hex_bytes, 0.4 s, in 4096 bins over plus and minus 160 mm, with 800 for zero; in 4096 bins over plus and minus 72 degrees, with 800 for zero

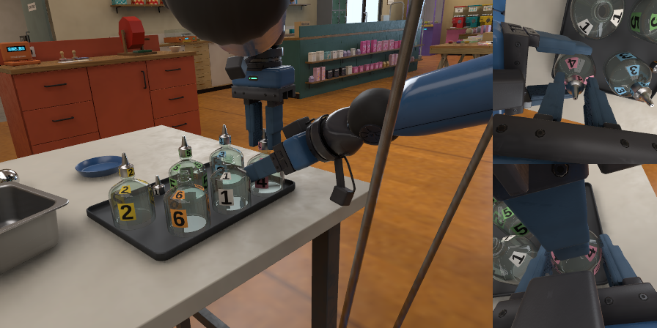R 24 231 619, -64 50 59, 67 0 74, 64. L 22 183 621, 0 100 0, -79 0 61, 28. Base. Camera 282, -2 34 94, 100 5 0

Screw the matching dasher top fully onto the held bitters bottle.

8008008008008008006BC8048158088037FD263B40800800800
